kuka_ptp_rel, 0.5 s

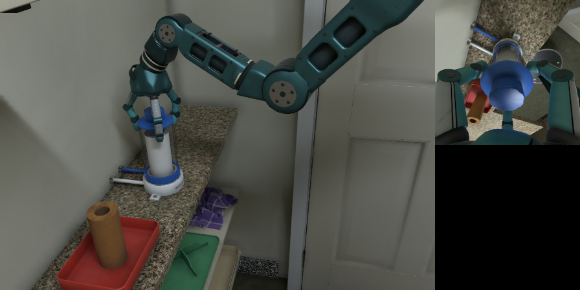R joints -3 33 84 7 -78 171, 613 41 169, 0 0 -100, -97 -22 0, 80, tips 0 -49 152, 41 24 152, -41 24 152. Torso joints 803. Base. Camera 60 717 608, 43 -75 -50, -88 -47 -5

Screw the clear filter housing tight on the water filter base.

PTP_REL {A1 1.25, A2 0.33, A3 -0.80, A4 6.56, A5 -1.02, A6 -9.61}
GRIP(84.5)
SET_thumb({thumb_x 0.0, thumb_y -12.0, thumb_z 1.3})
SET_index({index_x 11.9, index_y 7.5, index_z 1.4})
SET_middle({middle_x -12.4, middle_y 7.8, middle_z 2.2})
